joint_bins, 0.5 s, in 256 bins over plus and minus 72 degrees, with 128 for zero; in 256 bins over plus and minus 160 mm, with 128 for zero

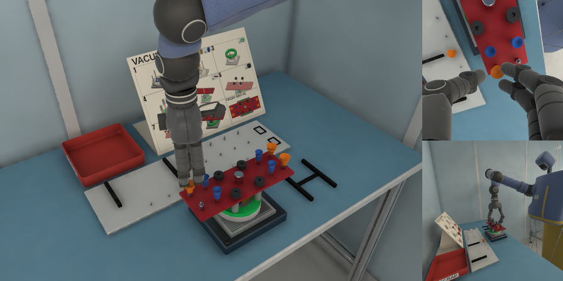R joints 116 16 -111 111 -70 21 18, 657 33 189, -4 -2 -100, -96 27 3, 22, tips 0 -23 176, 15 22 178, -15 21 178. Torso joints 661. Base. Camera 101 261 755, 70 -35 -63, -45 -89 0

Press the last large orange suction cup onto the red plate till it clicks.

120 132 125 113 128 124 160 41 128 127 128 128 128 128 128 129 128 128 128 128 128
